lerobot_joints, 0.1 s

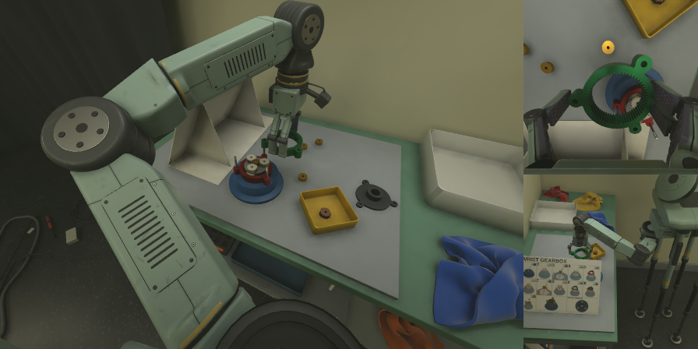R joints -68 112 72 99 65 102 60, 677 101 142, 1 0 -100, -99 14 -1, 106. Torso joints 578. Base. Head 18 45. Camera 233 25 460, 67 22 -71, 31 -95 0
{"j1.pos": -67.7, "j2.pos": 112.3, "j3.pos": 71.9, "j4.pos": 99.4, "j5.pos": 64.6, "j6.pos": 102.4, "j7.pos": 60.2, "grip.pos": 88, "t1.pos": 577.7, "forward.pos": 0.0, "left.pos": 0.0, "turn_left.pos": 0.0, "pan.pos": 18.0, "tilt.pos": 45.0}

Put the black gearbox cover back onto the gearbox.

{"j1.pos": -75.4, "j2.pos": 112.0, "j3.pos": 70.0, "j4.pos": 102.2, "j5.pos": 63.6, "j6.pos": 103.5, "j7.pos": 64.4, "grip.pos": 80, "t1.pos": 576.9, "forward.pos": 0.0, "left.pos": 0.2, "turn_left.pos": 0.0, "pan.pos": 18.0, "tilt.pos": 45.0}
